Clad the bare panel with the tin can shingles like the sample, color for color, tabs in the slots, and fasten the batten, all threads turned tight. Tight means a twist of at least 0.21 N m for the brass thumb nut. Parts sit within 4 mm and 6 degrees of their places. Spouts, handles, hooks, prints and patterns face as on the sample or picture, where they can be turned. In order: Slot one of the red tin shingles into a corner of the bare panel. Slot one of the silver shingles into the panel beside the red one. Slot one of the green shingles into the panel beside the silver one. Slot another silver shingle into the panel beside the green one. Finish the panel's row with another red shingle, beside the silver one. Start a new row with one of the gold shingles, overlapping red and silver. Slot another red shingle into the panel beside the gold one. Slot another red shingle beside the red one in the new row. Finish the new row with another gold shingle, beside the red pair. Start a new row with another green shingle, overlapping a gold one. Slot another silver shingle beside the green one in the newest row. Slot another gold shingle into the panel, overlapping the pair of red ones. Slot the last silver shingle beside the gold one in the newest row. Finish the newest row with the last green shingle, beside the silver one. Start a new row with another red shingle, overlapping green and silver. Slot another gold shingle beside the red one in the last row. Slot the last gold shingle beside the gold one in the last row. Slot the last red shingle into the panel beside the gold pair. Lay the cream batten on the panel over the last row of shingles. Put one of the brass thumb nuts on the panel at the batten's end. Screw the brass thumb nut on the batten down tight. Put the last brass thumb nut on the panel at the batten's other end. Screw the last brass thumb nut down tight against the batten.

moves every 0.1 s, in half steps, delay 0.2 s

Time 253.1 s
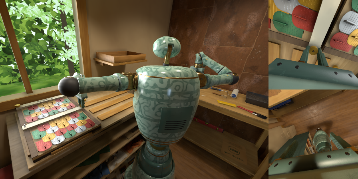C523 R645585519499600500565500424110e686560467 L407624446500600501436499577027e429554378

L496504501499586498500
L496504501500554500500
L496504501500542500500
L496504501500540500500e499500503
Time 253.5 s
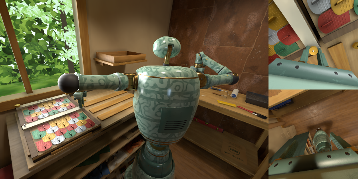C523 R645585519499600500565501424110e686559467 L407624446501600500502500600027e428551379

L494504502500540500500
L494504502502544499500
L494504502502570499500
L494504502502600499500e498490507
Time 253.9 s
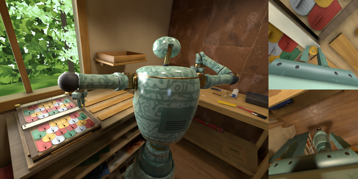C523 R645585519499600500565501424110e686560467 L407624446501600500532500595027e428550380

L495504504500614500500
L495504504500616500500e497488510
L495504504501616497500
L497504503501612497500
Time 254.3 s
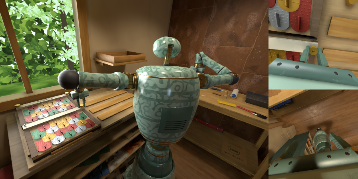C523 R645585519499600500565501424110e686560467 L407624446501600499588500548027e428546381

L497504503501584497500e499492503
L497504503501554497500
L497504503502542499500
L497504503502540499500
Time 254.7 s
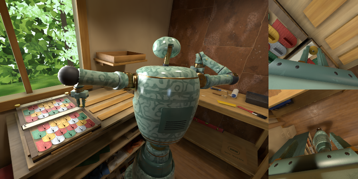C523 R645585519499600500565501424110e686559467 L407624445500600499598500479027e428544382

L497504503500538500500
L497504503500544500500
L497504503501572497500e499498503
L497504503501598497500
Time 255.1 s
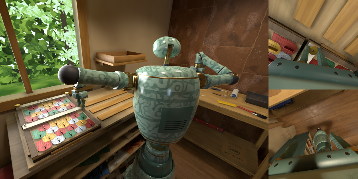C523 R645585519499600500565501424110e686559467 L407624446500600499587500451027e428542383

L500500500500466500500
L500500500498420501490
L498500501498470501490
L498500501498498501490
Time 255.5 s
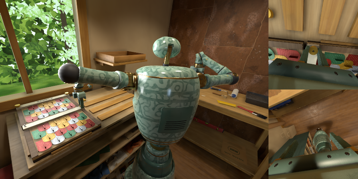C523 R645585519499600500565500424110e686560467 L407624446500600499582500443028e428542383

hold
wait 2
L497500499500504500500
L497500499500508500500
L498500501500510500500
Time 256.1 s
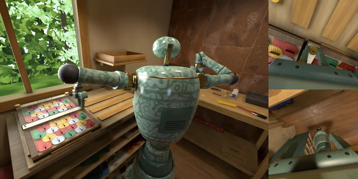C523 R645585519499600500565500424110e686560467 L407624446500600499584500446028e428542383

L498500501500508500500
L498500501500506500500
hold
hold
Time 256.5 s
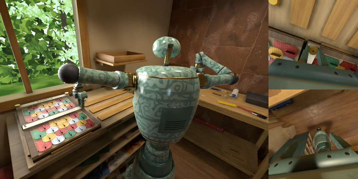C523 R645585519499600500565500424110e686560467 L407624446500600499581500441027e428541383

L498500501500516500500
L498500501500532500500
L498500501500530500500
L497500499500522500500
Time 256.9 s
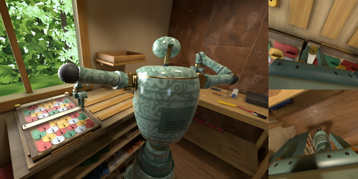C523 R645585519499600500565500424110e686560467 L407624446500600499576500435027e428541383

L497500499500514500500
hold
L500500500
hold
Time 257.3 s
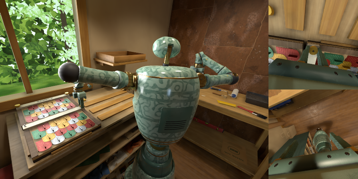C523 R645585519499600500565500424110e686560467 L407624446499600499568500426027e428540383

L500500500500504500518
hold
hold
hold
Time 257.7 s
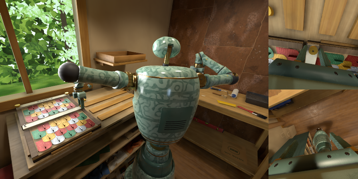C523 R645585519499600500565500424110e686560467 L407624446499600499567500426045e428540383

L500498500
L500486500e502502495
L499472503500498500506
L498472513503484503500
L495480529509464508500
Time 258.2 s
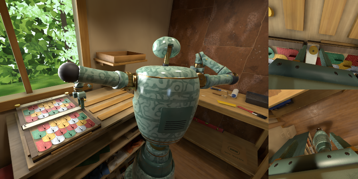C523 R645585519499600500565500424110e686559467 L407622446499600499566500425045e429540383

L490490550517440511500
L487498566523422513500e484532508
L487500572530416513500e481540513
L487500572533416510500e482536515
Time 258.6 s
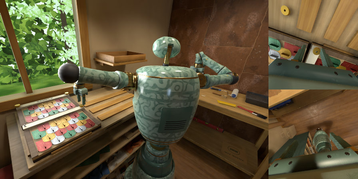C523 R645585519499600500565500424110e686559467 L405618454492599507588510453051e427544384

L488500572535416505500e481534519
L487500572539416504500e481534524
L486500570542418500500
L487504566545422495500
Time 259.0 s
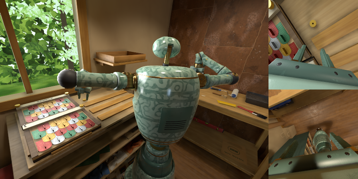C523 R645585519499600500565500424110e686559467 L402618470477595522596519519051e422552389

L491522549536438494500
L494540532526458495500
L496540514514478497500
L499530503
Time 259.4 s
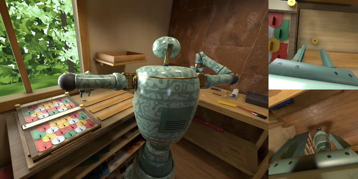C523 R645585519499600500565500424110e686559467 L400622483466588533573503568051e419557395

L501518497
L502510499
hold
L500502500
